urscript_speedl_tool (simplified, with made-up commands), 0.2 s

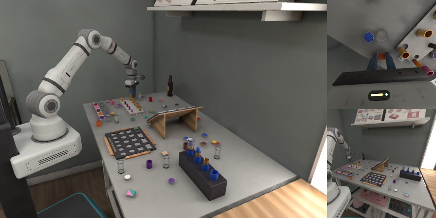R -213 546 1477, 0 100 -1, -38 -1 -93, 23. Base. Camera 567, 0 40 92, 100 -1 0

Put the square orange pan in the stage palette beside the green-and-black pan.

speedl(in_tool([0.006, 0.003, -0.103, 0.00, 0.00, 0.00]), a=5)
rq_move(210)
set_base([0.000, 0.000, 0.00])
